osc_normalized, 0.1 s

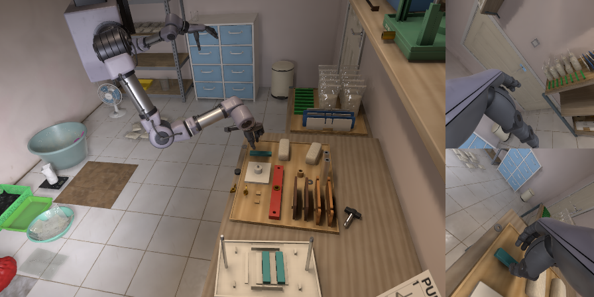R 510 -276 79, 19 -13 -97, 46 89 -2, 36, tips 15 21 124, 23 72 125, 5 72 125, -11 40 66, -27 37 59. L 499 380 347, 43 0 -90, -90 0 -43, 96, tips 15 12 123, 26 -105 124, 5 -106 125, -16 -106 122, -40 -102 103. Base. Camera 123 -1271 872, 19 77 -61, 95 -30 -8

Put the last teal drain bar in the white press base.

[-0.013, 0.013, -0.072, 0.000, 0.000, 0.000, 0.24, 0.000, 0.000, 0.000, 0.000, 0.000, 0.000, 0.000, 0.000, 0.000, 0.000, 0.000, 0.000, 0.000, 0.000, 0.000, 0.000, 0.000, 0.000, 0.000, 0.000, 0.000, -1.00, 0.000, 0.000, 0.000, 0.000, 0.000, 0.000, 0.000, 0.000, 0.000, 0.000, 0.000, 0.000, 0.000, 0.000, 0.000, 0.000, 0.000, 0.000]
